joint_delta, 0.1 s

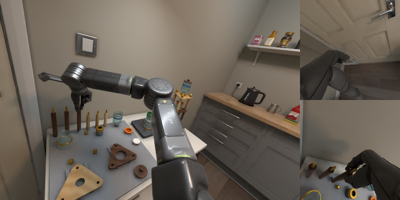R joints -39 127 55 83 75 -78 78, 625 -449 161, 0 0 -100, 64 -77 0, 10, tips 16 34 125, 22 59 127, 4 58 127, -10 40 66, -21 39 60. L joints 124 16 -53 77 64 -115 50, 569 79 382, 0 0 -100, -100 0 0, 96, tips 15 12 123, 21 -106 124, 4 -106 125, -13 -107 122, -28 -104 102. Torso joints 128. Base. Head -68 17. Camera 165 -88 494, 27 -89 -38, -90 -37 24

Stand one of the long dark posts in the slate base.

R559453495566499456496490t499509497i500497499m500495498l501500500 L500500500500500500501500 B500500500 E501500
